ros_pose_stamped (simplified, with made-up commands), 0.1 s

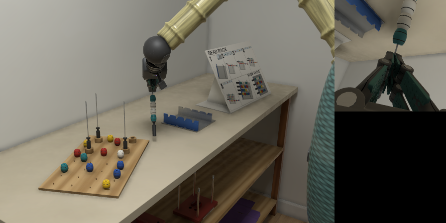R 794 -189 195, 45 -59 -67, 80 60 1, 1. Base. Camera 97 914 541, 47 -82 -33, -87 -50 1
pose: {position: {x: 0.7937, y: -0.1886, z: 0.1950}, orientation: {x: 0.408, y: 0.817, z: -0.179, w: 0.366}}
gripper: {position: 0.0011}
base: {forward: 0.0000, left: 0.0000, turn_left: 0.000}

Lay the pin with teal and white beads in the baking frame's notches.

pose: {position: {x: 0.7913, y: -0.2249, z: 0.1813}, orientation: {x: 0.459, y: 0.820, z: -0.166, w: 0.299}}
gripper: {position: 0.0000}
base: {forward: 0.0002, left: 0.0000, turn_left: 0.000}
